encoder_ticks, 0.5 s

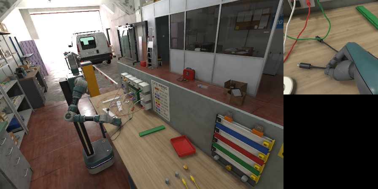R joints -41 26 45 103 77 -48 4, 293 -463 875, 33 49 -81, 80 -60 -4, 0, tips 16 39 126, 17 53 126, 6 45 63, -10 43 56, -22 42 51. Torso joints 802. Base. Camera -5 -1667 1763, 40 81 -44, 86 -49 -11
1582,2340,2559,3224,2929,1500,2097,0,16,39,126,17,53,126,6,45,63,-10,43,56,-22,42,51,802,0,0,2048

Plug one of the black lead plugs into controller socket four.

1574,2343,2568,3248,2918,1493,2126,2,15,34,124,16,60,126,6,44,72,-10,41,65,-21,40,59,802,0,0,2048
